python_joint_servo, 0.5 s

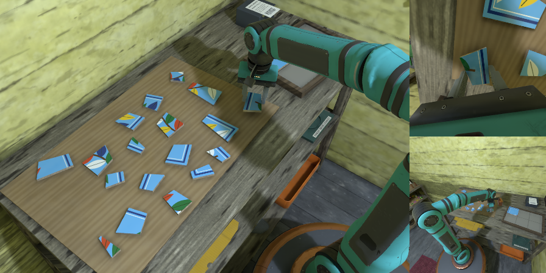R joints 16 -6 118 0 69 38, 550 -138 53, 0 0 -100, 81 58 0, 48. Camera 51 563 856, 47 -46 -76, -70 -72 0
arm.servo_j([0.277, -0.112, 2.055, 0.005, 1.196, 0.671])
arm.gripper.move(0.048)

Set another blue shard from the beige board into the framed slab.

arm.servo_j([0.430, -0.064, 1.953, 0.004, 1.248, 0.068])
arm.gripper.move(0.043)
